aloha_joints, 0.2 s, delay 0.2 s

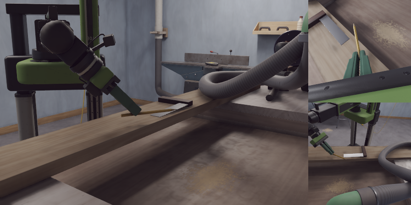R joints -12 166 45 -92 -92, 676 313 152, -18 68 -71, 97 25 0, 6. Torso joints 710. Camera 1450 250 346, -96 14 -22, 15 99 0
[-0.205, 0.166, 0.777, -1.605, -1.610, 0.05, 0.710]

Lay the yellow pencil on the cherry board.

[-0.089, 0.149, 0.767, -1.638, -1.643, 0.00, 0.710]
